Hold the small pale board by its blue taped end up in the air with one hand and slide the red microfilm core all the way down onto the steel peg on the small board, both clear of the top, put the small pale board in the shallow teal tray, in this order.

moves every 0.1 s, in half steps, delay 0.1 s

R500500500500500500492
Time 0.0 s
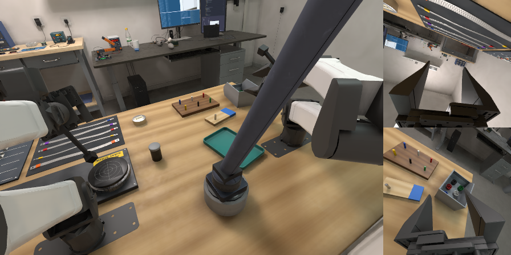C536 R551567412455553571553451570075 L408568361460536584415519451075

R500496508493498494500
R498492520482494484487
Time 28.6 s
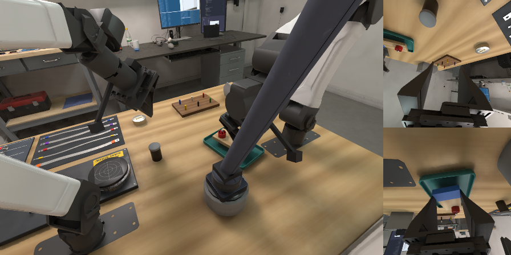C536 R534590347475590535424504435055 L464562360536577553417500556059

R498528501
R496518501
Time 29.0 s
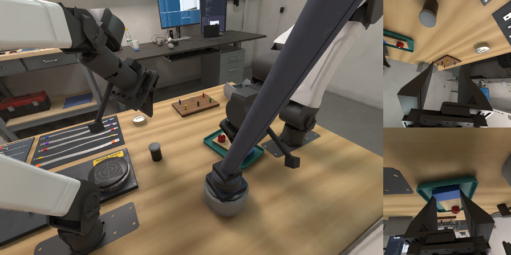C536 R534593347474590535424503435055 L464562360536577553417500556059

hold
R501510504502500501500
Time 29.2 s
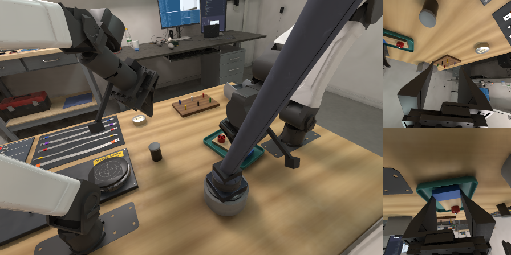C536 R534593347473590535425503434067 L464562360536577553417500556059

hold
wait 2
R501484502
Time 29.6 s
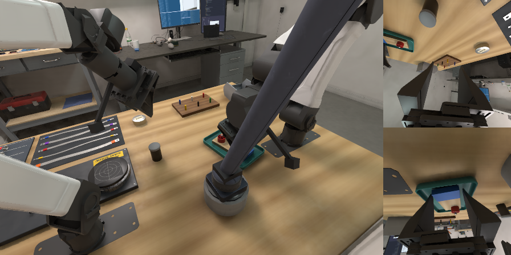C536 R533593347473590535424503435068 L464562360536577553417500556059

R499458502499500502500
R499430510497496503500
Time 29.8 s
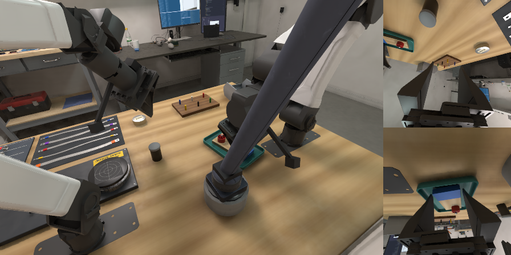C536 R534592348474590536424504435068 L464562360536577553417500556059

R499414518493490504500
R505414545491482503500
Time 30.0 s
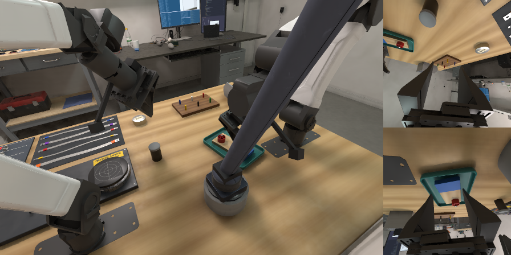C536 R534583349472590533426502432068 L464562360536577553417500556059

R515420569489474503500
R520432573489474503500
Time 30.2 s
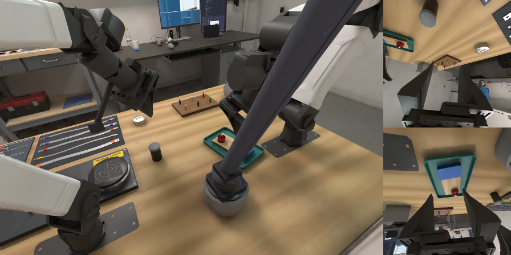C536 R535577354470591529430500428068 L464562360536577553417500556059

R519446556493478502500
R513466533
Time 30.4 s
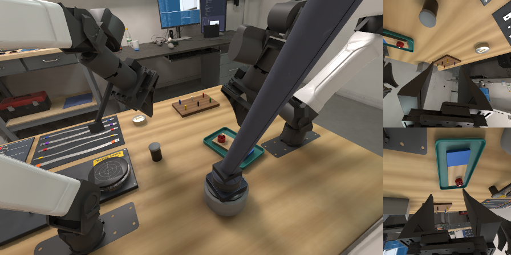C536 R537572361467591523437497423068 L464562360536577553417500556059

hold
hold
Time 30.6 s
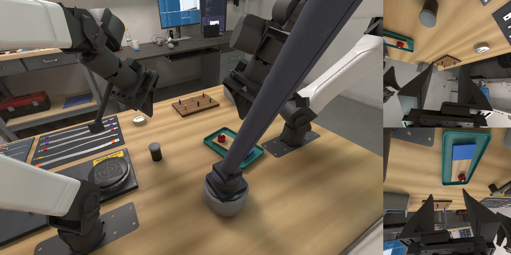C536 R538569363466592522439497421068 L464562360536577553417500556059

R502492501498498501500
hold
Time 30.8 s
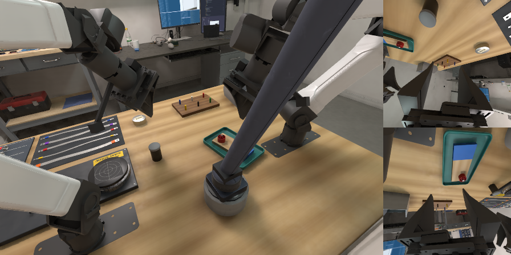C536 R538569364466592522439497420068 L464562360536577553417500556059

hold
hold
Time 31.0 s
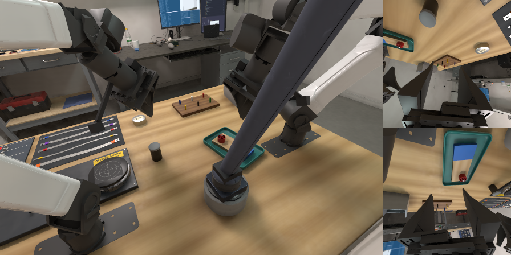C536 R538569364467592521440497420068 L464562360536577553417500556059

R501494498499500502500
hold
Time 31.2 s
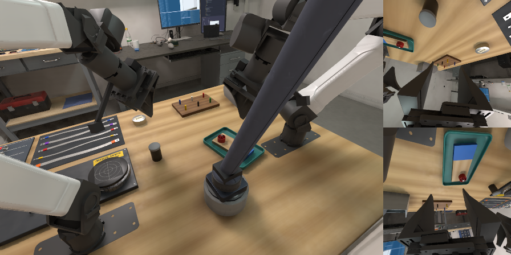C536 R538569364466592521440497420068 L464562360536577553417500556059

hold
hold
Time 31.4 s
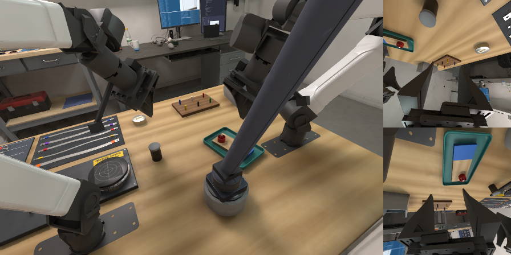C536 R538569364466592521440497420068 L464562360536577553417500556059

hold
hold
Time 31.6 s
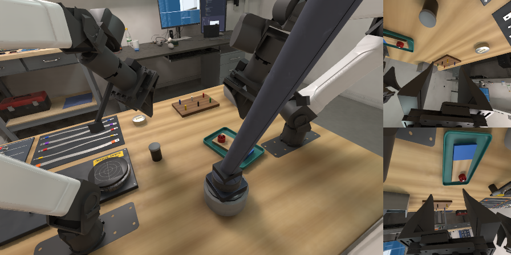C536 R538569364466592521440497420068 L464562360536577553417500556059

done
